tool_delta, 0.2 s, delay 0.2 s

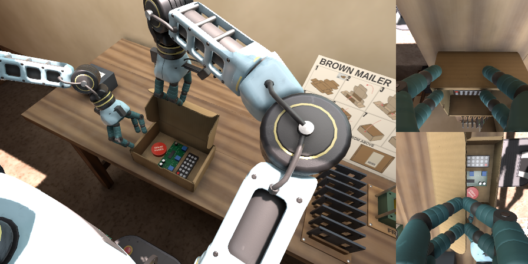R -38 401 404, 1 100 2, -47 3 -88, 0, tips 19 -4 131, 19 6 132, -19 8 129, -19 -3 128. L -177 593 408, 46 85 -24, 47 0 88, 49, tips 18 33 131, 19 -33 131, -19 -33 131, -19 32 131. Base. Camera 1512, 4 81 59, 100 -5 0

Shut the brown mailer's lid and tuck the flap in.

R500494495498500500500t500517491i500473484m500482491r500517490 L506500510500503499501i500500500m500498501r500504500 B500500500
